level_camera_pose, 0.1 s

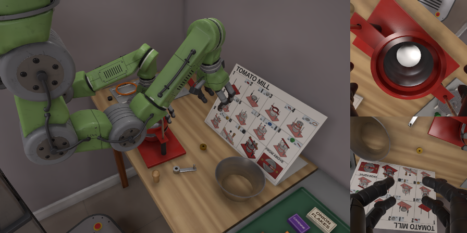R 129 490 652, 22 95 23, -73 0 69, 44, tips 19 -30 147, 18 30 146, -18 30 147, -18 -30 147. L -101 656 778, 0 100 0, -92 0 39, 126, tips 19 90 136, 18 -90 136, -18 -90 136, -18 90 136. Base. Camera 794, 0 65 76, 100 0 0
R532623413522595523427500569044t500500500i500500500m500500500r500500500 L475664445500600500408500539126t500500500i500500500m500500500r500500500 B500500500

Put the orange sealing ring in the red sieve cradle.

L475663445500600500408500539126t500501500m500500499
